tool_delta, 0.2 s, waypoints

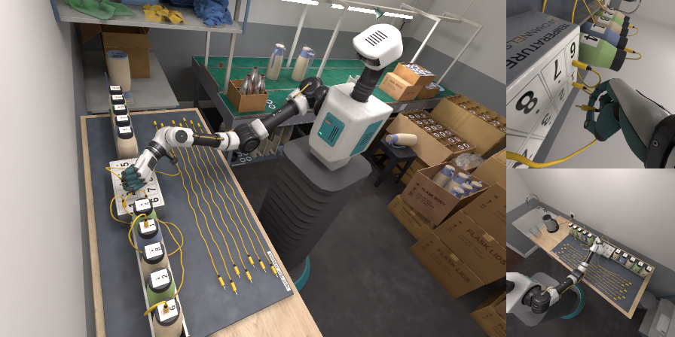R -297 709 573, -84 41 -35, 39 0 -92, 0, tips 16 35 106, 21 55 108, 7 45 63, -10 43 56, -22 41 51. Base. Camera 870, 15 68 71, 98 -21 0

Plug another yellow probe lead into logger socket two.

R500498502500500500500t502509496i499493496m500500501r500500500l501499501 B500500500
